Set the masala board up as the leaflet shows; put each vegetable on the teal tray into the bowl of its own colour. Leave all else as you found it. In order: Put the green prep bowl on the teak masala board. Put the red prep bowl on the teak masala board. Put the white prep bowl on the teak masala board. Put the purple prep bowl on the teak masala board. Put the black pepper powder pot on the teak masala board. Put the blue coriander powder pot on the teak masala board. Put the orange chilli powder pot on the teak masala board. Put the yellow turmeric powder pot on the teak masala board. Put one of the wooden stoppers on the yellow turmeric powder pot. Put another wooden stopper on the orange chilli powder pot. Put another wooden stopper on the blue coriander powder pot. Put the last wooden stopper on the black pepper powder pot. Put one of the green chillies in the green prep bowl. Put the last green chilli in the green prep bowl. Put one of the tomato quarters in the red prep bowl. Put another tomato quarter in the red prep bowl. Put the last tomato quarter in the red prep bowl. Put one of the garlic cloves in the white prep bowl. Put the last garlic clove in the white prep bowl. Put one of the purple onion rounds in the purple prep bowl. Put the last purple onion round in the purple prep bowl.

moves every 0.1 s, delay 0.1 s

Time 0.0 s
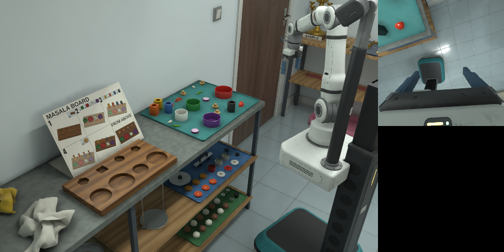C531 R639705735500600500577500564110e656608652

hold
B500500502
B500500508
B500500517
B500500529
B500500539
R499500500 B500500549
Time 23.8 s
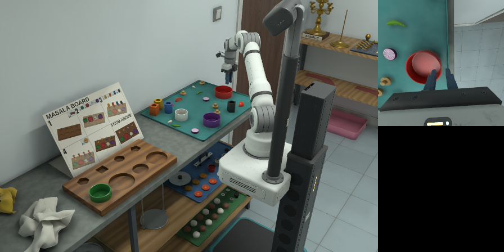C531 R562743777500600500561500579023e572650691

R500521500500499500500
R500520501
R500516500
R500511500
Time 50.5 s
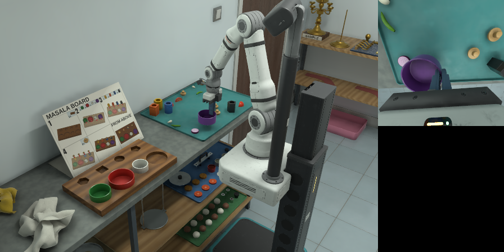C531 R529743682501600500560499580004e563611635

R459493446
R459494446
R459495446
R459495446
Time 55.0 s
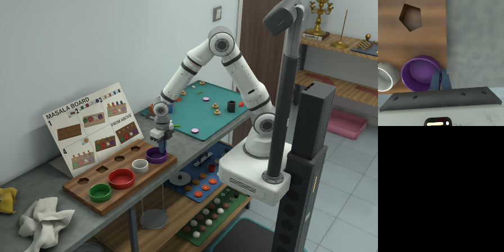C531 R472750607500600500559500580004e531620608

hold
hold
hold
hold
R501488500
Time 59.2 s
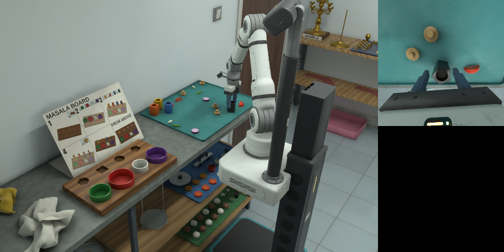C531 R561750718500600500555500583061e572620659

hold
R500500500
R500500500500500500474
hold
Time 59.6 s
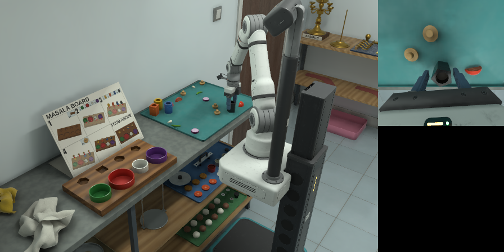C531 R561751718500600500555500583061e572621660

hold
hold
hold
hold
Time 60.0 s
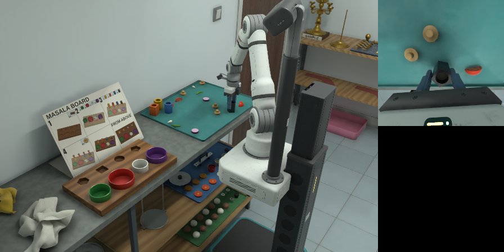C531 R561751718500600500555500583044e572621660

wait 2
R500494500
R499487500
R496480497
R491476492
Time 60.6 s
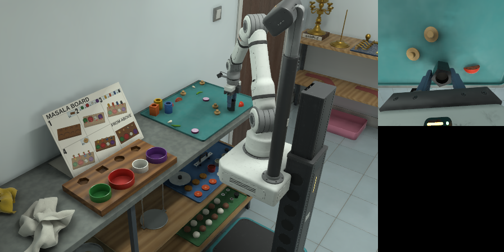C531 R560748718500600500555500583044e572620658

R478475481500501500500
R465476470
R456482462
R452488458
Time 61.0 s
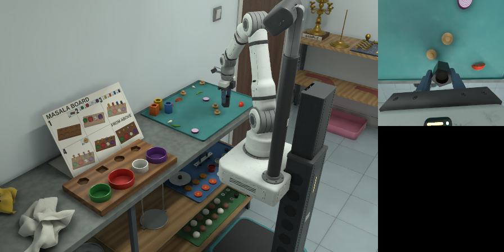C531 R549738709501600500556499583044e571614647

R450493458499501501500
R449496458
R450498457500501501500
R450498457500501501500
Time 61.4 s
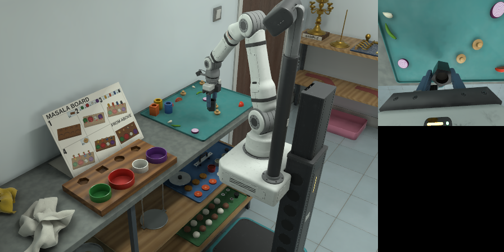C531 R528735691501600500557500582044e565611636

R449499456
R449499457499501500500
R449499457499502500500
R449499457
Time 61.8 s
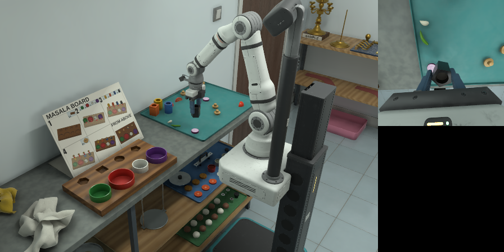C531 R507735673501600500558499581044e559611630

R449499457499501501500
R449499457499501501500
R449499457
R449499457500501501500
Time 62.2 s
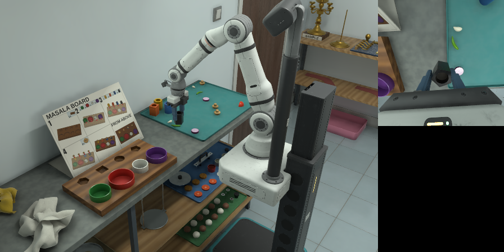C531 R486734655501600500560499580044e549613625

R449499457
R449499457499501501500
R449500457499501500500
R449502457499501500500
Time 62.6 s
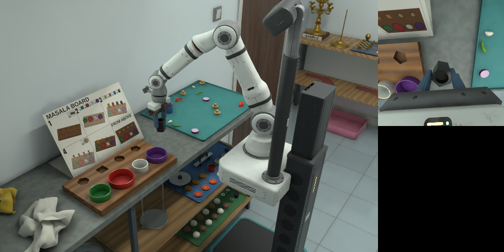C531 R464734637500600500561500579044e538617620

R449505457
R453508460500501501500
R463512468
R473515478
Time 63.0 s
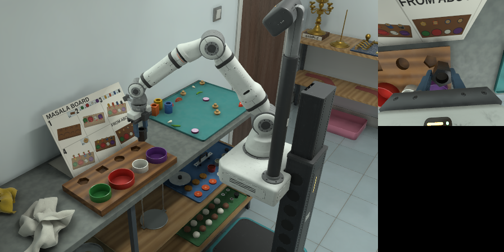C531 R444736619501600500562499579044e523625613

R485514489
R495511496
hold
R500501500
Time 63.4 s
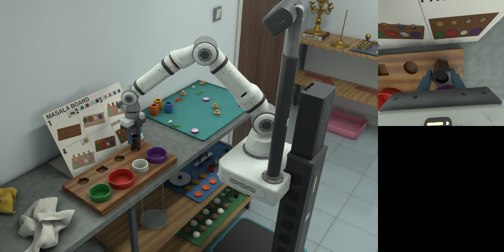C531 R439741615500600500562500579044e516630611

hold
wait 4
R500501500
R500502501
R500503501
